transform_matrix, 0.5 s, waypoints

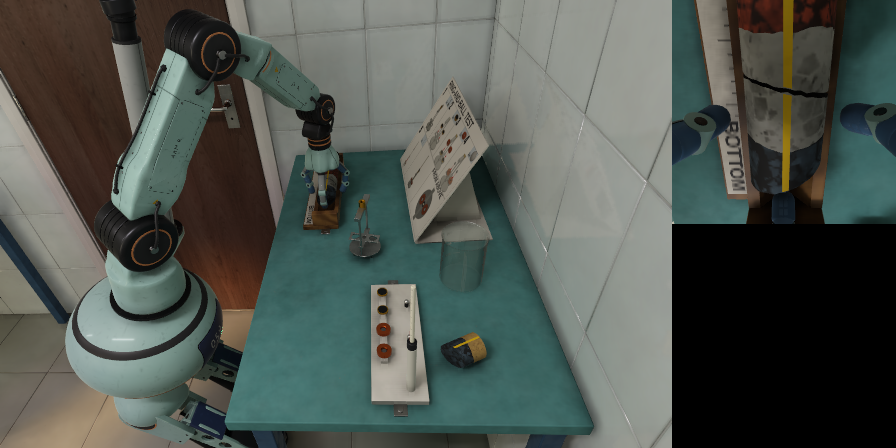R 290 365 875, 0 0 -100, 87 -50 0, 82, tips 0 -49 146, 44 25 146, -41 23 146. Base. Camera 440 -637 1545, -10 79 -61, 99 6 -9
matrix: 0.499 0.867 -0.001 0.290 0.867 -0.499 -0.003 0.365 -0.003 0.000 -1.000 0.875; gripper: 0.082; thumb: 0.000 -0.049 0.146; index: 0.044 0.025 0.146; middle: -0.041 0.023 0.146
base: 0.000 0.000 0.000

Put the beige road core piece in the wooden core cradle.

matrix: 0.498 0.866 0.044 0.296 0.867 -0.499 -0.002 0.320 0.020 0.039 -0.999 0.949; gripper: 0.080; index: 0.042 0.024 0.146; middle: -0.041 0.024 0.146
